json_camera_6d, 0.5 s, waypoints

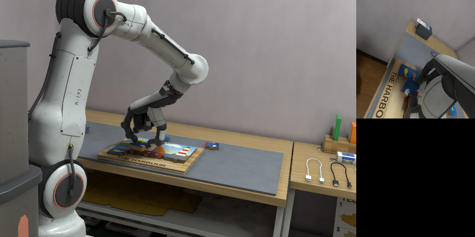R -111 82 1247, -8 97 24, -86 -19 47, 23, tips 24 37 155, 24 98 157, 9 64 89, -14 60 80, -31 59 73. Base. Camera 434, 8 -97 -24
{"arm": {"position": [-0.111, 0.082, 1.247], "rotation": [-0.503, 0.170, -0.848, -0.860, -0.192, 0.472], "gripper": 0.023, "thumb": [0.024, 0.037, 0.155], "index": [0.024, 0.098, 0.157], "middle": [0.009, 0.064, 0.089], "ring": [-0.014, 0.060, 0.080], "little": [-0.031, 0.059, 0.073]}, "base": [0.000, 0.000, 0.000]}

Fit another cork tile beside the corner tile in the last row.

{"arm": {"position": [-0.137, 0.093, 1.239], "rotation": [-0.297, 0.184, -0.937, -0.950, -0.157, 0.270], "gripper": 0.008, "thumb": [0.025, 0.051, 0.150], "index": [0.026, 0.085, 0.152], "middle": [0.009, 0.063, 0.090], "ring": [-0.014, 0.060, 0.080], "little": [-0.030, 0.059, 0.073]}, "base": [0.000, 0.000, 0.000]}
